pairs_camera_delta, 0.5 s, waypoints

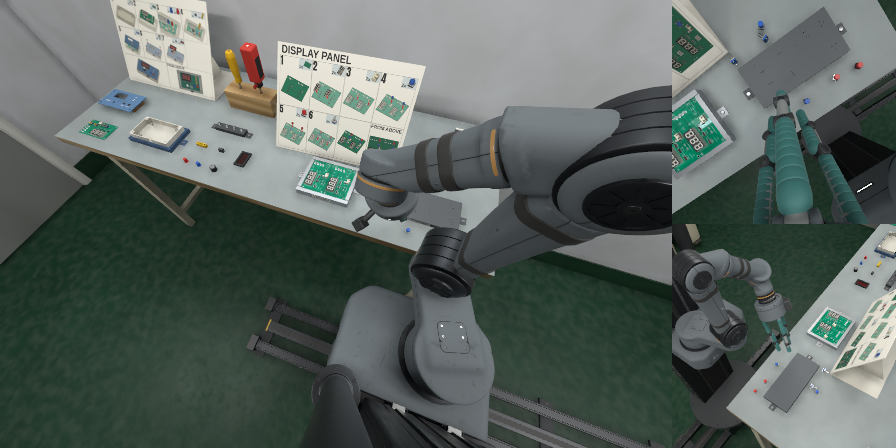R 162 -43 639, 31 10 95, 94 9 -32, 40. Base. Camera 636, 0 -47 -88

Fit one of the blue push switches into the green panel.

position x=+30 y=+42 z=+9 rotation rx=+0.6 ry=-2.0 rz=-14.1 | base forward=+0 left=+0 turn_left=+0.0
